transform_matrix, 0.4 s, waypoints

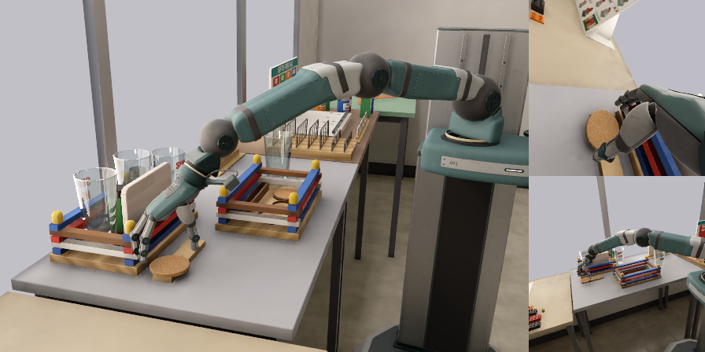R 665 -507 852, 0 0 -100, 75 -66 0, 88, tips 15 -5 124, 24 98 125, 6 98 125. Base. Camera 1432 11 1312, -87 -36 -32, -39 92 1
matrix: 0.660 0.751 0.003 0.665 0.751 -0.660 0.001 -0.507 0.003 0.001 -1.000 0.852; gripper: 0.088; thumb: 0.015 -0.005 0.124; index: 0.024 0.098 0.125; middle: 0.006 0.098 0.125
base: 0.000 0.000 0.000

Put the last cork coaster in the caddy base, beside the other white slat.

matrix: 0.653 0.757 0.001 0.662 0.757 -0.653 -0.007 -0.506 -0.005 0.005 -1.000 0.825; gripper: 0.078; thumb: 0.015 0.001 0.124; index: 0.024 0.092 0.125; middle: 0.006 0.093 0.125
